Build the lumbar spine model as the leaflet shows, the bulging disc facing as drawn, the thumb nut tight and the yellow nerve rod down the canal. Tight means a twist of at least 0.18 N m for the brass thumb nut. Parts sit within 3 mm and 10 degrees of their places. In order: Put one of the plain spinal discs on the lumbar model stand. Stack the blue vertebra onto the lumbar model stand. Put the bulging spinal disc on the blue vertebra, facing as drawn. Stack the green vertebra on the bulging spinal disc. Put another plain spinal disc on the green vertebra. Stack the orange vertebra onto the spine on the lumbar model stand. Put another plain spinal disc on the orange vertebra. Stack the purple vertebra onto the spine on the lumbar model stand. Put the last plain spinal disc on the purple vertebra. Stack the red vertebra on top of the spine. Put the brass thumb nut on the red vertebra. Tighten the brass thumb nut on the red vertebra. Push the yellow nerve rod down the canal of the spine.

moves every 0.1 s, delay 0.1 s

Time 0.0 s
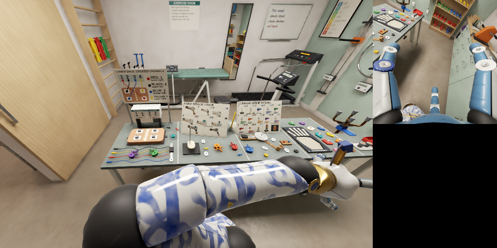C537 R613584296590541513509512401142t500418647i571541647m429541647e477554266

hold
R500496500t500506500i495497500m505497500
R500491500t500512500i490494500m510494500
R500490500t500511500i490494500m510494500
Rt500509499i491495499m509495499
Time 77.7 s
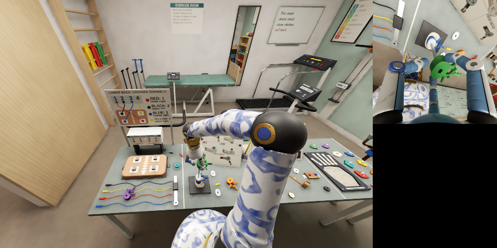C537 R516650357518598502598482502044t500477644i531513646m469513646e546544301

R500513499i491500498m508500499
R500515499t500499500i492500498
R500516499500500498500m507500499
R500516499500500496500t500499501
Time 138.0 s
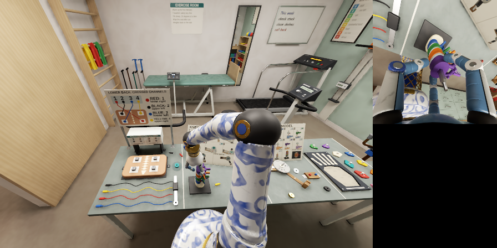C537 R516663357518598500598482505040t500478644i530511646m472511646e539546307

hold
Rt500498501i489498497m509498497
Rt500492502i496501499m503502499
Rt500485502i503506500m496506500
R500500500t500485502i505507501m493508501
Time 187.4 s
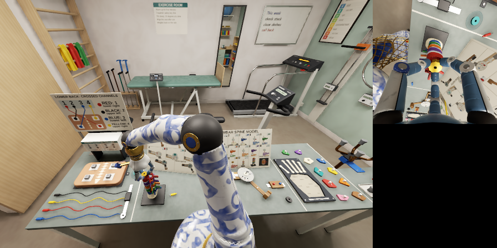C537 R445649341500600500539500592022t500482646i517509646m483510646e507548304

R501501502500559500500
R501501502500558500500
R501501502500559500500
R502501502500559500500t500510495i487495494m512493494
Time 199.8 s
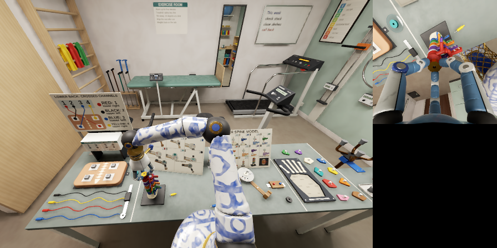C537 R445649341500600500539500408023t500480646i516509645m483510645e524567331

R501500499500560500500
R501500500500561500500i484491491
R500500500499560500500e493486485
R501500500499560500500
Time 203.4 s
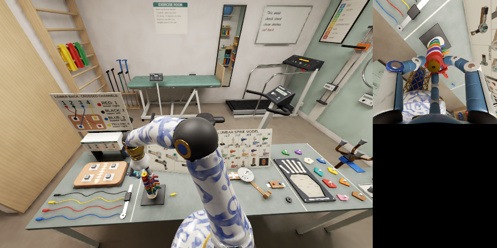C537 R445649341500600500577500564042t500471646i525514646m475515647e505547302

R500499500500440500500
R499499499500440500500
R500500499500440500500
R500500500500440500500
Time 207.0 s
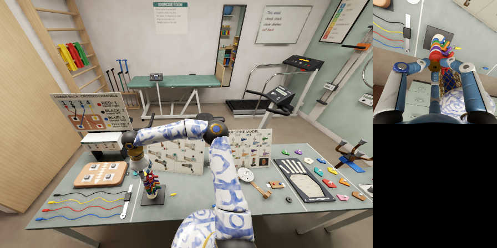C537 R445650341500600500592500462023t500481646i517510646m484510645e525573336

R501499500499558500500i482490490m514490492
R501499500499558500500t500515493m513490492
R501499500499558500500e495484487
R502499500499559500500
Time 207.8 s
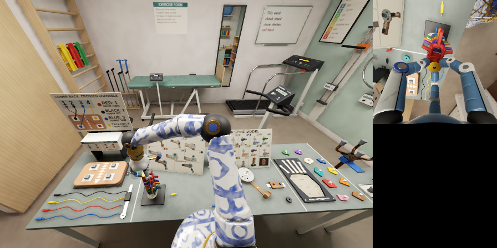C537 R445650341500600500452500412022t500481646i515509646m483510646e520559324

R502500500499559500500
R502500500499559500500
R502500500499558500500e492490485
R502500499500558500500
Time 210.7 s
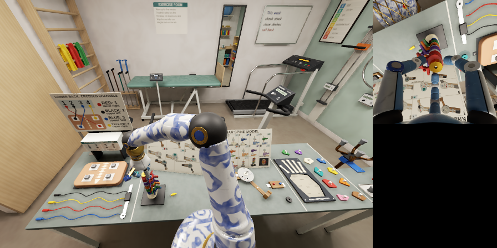C537 R445649341500600500418500557042t500471647i525514646m475515647e513551313

R500500500501442500500e510509516
R500500499501442500500
R500500500501441499500
R500500500500442499500
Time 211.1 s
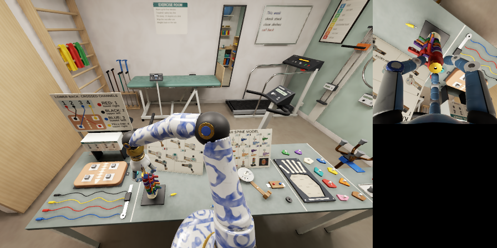C537 R445650341500600500403500477042t500471647i525514646m475515647e517555319

R500500500500442500500
R500500499500442500500e510515518
R500500499501442500500
R500500500501442500500
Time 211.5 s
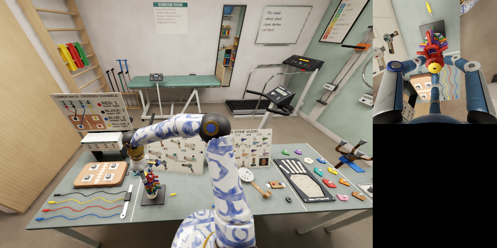C537 R445650341500600500453500412042t500471647i525514646m475515647e521561326

R500499500500442500500
R500499500500442500500
R500500500501441500500t500503500i498499500m502498500e506519516
R500500499501441500500t500508500i493496500m507495500
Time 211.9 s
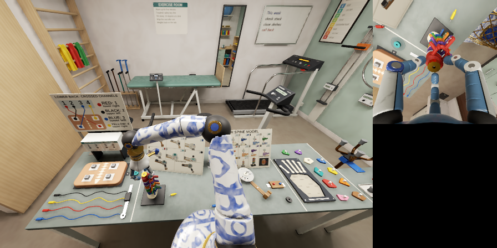C537 R445649341500600500524500403042t500471647i525514646m475515647e523566331

R500500500501442500500t500502500i498499500m502499500
R500500500501442500500t500507498i491495497m509495497
R500500500501446500500t500504500i497498500m503498500e503519512
R500500500500465500500i497498501m503498501
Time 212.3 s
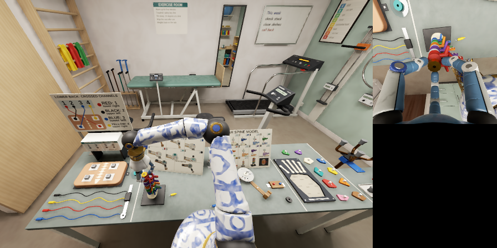C537 R445650341500600500593500463027t500478646i518511645m482510645e526575338

R500500500500487500500t500501500i501500500m500500501
Rt500506497i491495496m509495496
Rt500512494i484490491m516491490
R500500499500504500500t500515492i481489488m519490488
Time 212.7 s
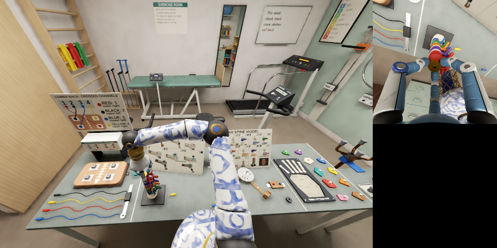C537 R445650342500600500599500483024t500479646i517510646m484509646e526577338

R500500499500523500500t500514493i482489489
R501500499499545500500m517491490
R501500500499556500500m516490491e497483489
R501501500499558500500i482491490m515490491
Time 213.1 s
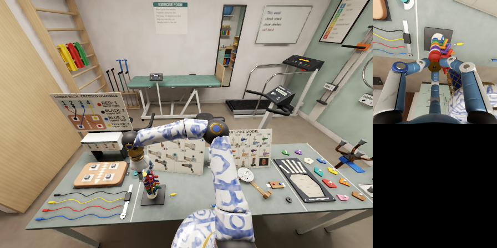C537 R445650341500600500583500444022t500480645i517509645m485509645e525572335

R501501500499559500500
R501500500499559500500e494483486
R501501500499559500500
R502501500499559500500
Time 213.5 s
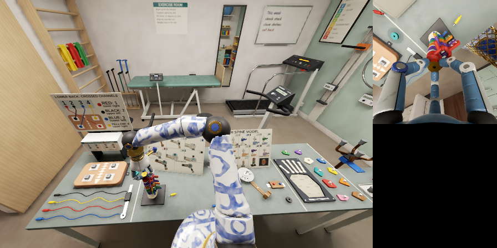C537 R445650341500600500513500401022t500480645i517509645m485509645e523564329

R502501500499559499500e493485485
R502501500499559499500
R502501500499558500500
R502501499500554500500e493488486
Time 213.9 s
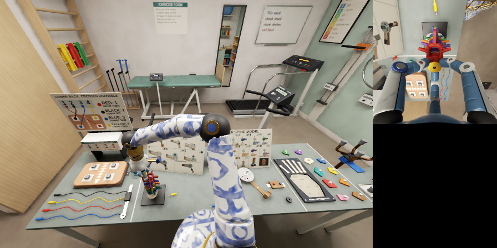C537 R445650341500600500435500424022t500480645i516510645m484509645e519558322

R502501499500536500500
hold
Rm516488490
hold
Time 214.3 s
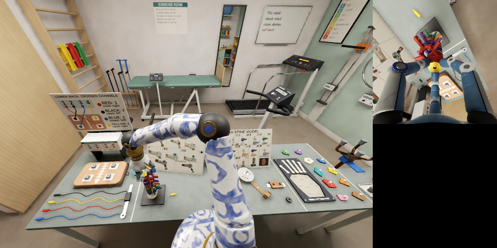C537 R445650341500600501410500457022t500481645i516510645m484510645e518556320

R502501499499504500500
R501501500499524500500
R501501500499542500500
R501501500500534500500
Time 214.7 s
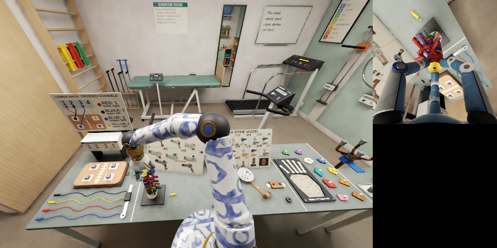C537 R445650342500600500402500478022t500480645i517510645m485510645e516555318

R501501500500515500500
hold
Ri481491489
R501501499500504500500
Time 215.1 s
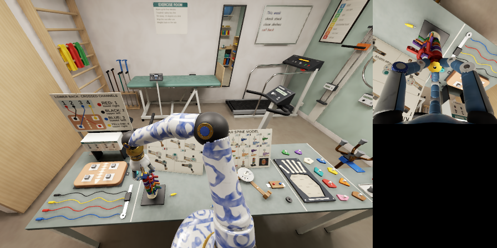C537 R445650342500600500400500500022t500480645i517509645m485510645e515554317

R500501500500524500500
R500501500499542500500
R500501500499534500500m514488491
R500501500500515500500
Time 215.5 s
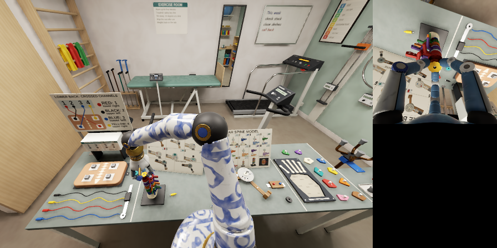C537 R445650342500600500407500537022t500480645i517510645m485510645e513552314

hold
hold
R500501500500524500500e498499498
R500501500499544500500
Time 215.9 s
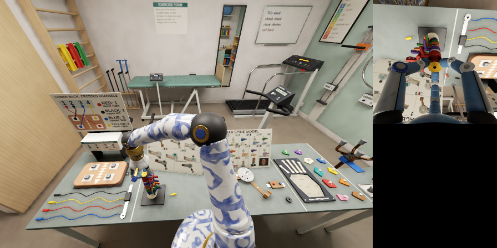C537 R444650342500600500411500546022t500480645i517510645m485510645e513552313

R500501500499535500500
R500501500500515500500
hold
hold
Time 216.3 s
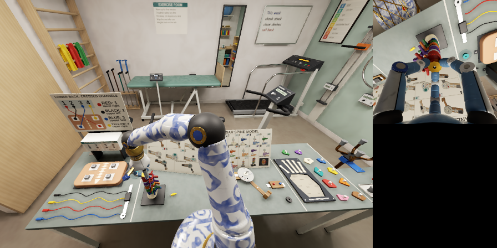C537 R445650342500600500436500577022t500480645i517509645m485510645e511551311

R500501500500524500500
R500501500500544500500
R500501500500535500500i480492489m513487491
R500501500500515501500
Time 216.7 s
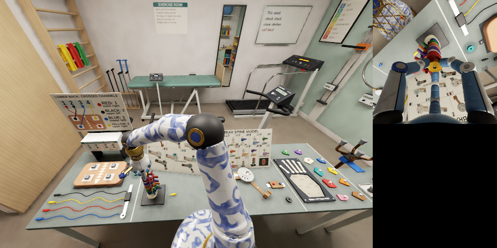C537 R445650342501600500469500595022t500480645i517509645m485510645e509550309

hold
R500501500500500500500
hold
hold
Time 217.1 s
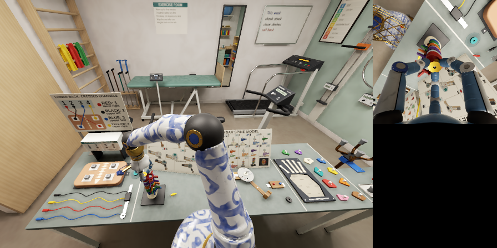C537 R445650342500600500475500597022t500480645i517510645m485509645e509550308

R500501500500524500500
R500501500500545500500
R500501500500536500500
R500501500500515500500
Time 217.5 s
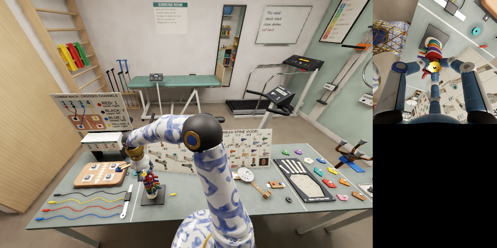C537 R445650342500600500513500599022t500480645i517509645m485509645e507549306

hold
hold
R501501500500524500500
R501501500500545500500
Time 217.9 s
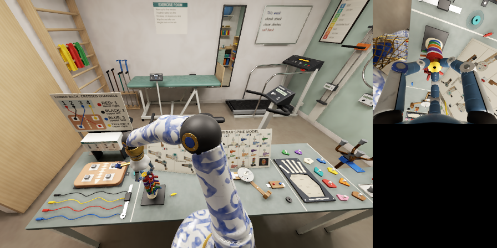C537 R445650342500600500519500598022t500480645i517509645m485509645e507549305

R500501500500536500500
hold
R501501501500503500500i479493489m512486492
hold
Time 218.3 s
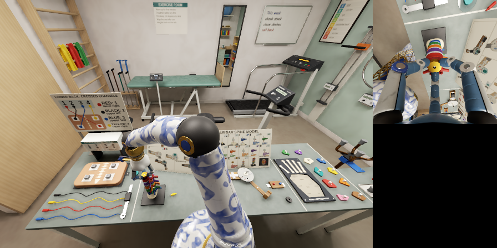C537 R445650341500600500558500581022t500480645i517509645m485509645e505548303

R500501501500504500500
R501501500500524500500e499500499
R501501500500543500500
R501501500500535500500
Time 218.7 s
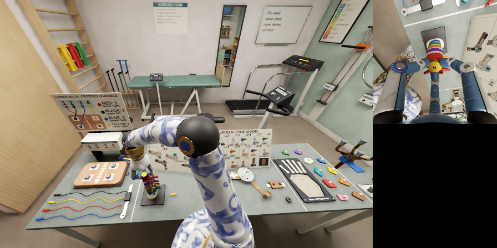C537 R445650341500600500575500566022t500480645i517509645m485509645e505547302

hold
R501501500i479497489m511484492
hold
R501501500500501500500
R501501500500512500500t501514494i478498490m510483492
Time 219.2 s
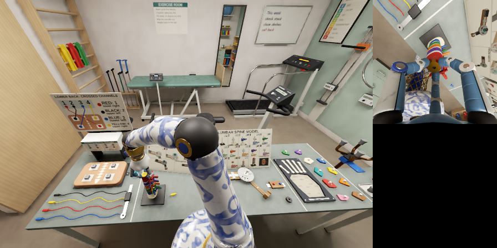C537 R445650341500600500587500549022t500479645i517507644m485510645e504547301

R500501499500528500500
R500501499500527500500
R500501499500514500500t501515493i477501489m508479491
Rt501515493i478502490m508477491
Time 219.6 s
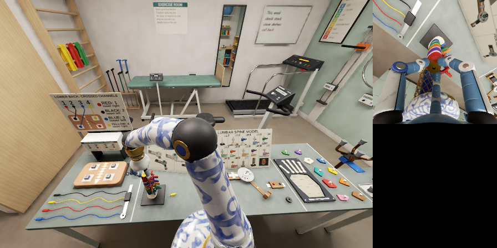C537 R445650341500600500597500524022t500479645i517505644m486513645e503547300

hold
Rt501514494i485495492m510482492
Rt500506497i492499497m505493497
Rt500499500i500499500m500500501
Ri501501500m499500500
Rt500499500i501501500m497500500
Rt500498500i501501500m497500500
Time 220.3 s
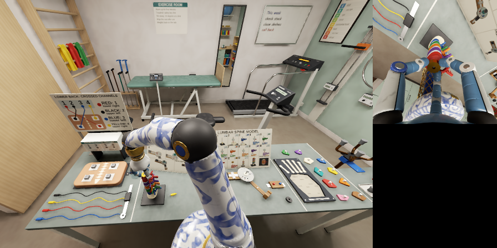C537 R445650341500600500598500520025t500477646i517509645m486515646e503547300

Rt500496500i502502500m496501500
Rt500497500i502502499m496501500
Rt500499500m496501500
Ri501501500m496501500
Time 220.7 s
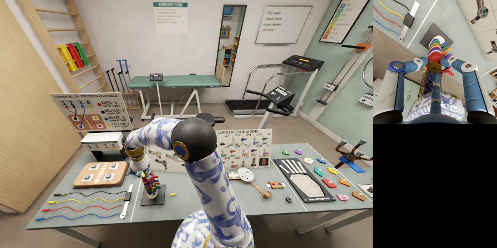C537 R445650341500600500598500520032t500474646i519511644m482515645e503547300

Rt500499501i503502502m496500501
Ri504502502m496499501
hold
Rt500499500i502501501
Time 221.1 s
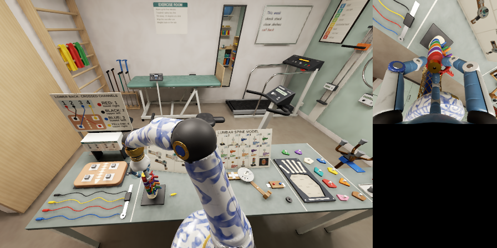C537 R445650341500600500598500520037t500473647i522513646m478515646e503547300

hold
Ri501501501
R501491500m499500500
R501480501t500501500i499500500m500499500
R511476505503500502500t500502499i497498499m501498499
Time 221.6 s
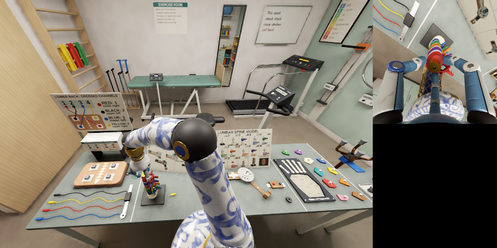C537 R445648341500600500598500520039t500472647i524514647m477514646e504546298

R524479512506499504500t500507498i491495497m507495498
R540484519510498506500t500502500i499499500m502499500
R550488524513497507500t500504499i495497498m505498499
R554491527514497507500t500498501i503502501m498501501
